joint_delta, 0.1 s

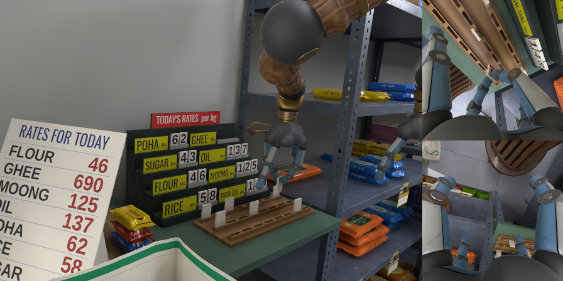R joints 25 45 -104 113 43 -97 1, 399 79 181, 0 0 -100, 0 100 0, 195, tips 0 -110 179, 109 0 179, 0 109 179, -109 0 179. L joints 82 57 -112 103 51 -79 -109, 538 426 128, 2 0 -100, 76 65 2, 3, tips 0 11 179, 130 0 171, 0 -12 179, -127 0 171. Torso joints 593. Base. Camera -397 847 436, 96 -20 -20, -19 -98 7

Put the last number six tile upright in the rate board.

R500500500501500500501500 L499474553492480464646497t500495497i505500496m500506496r501500500 B500500500
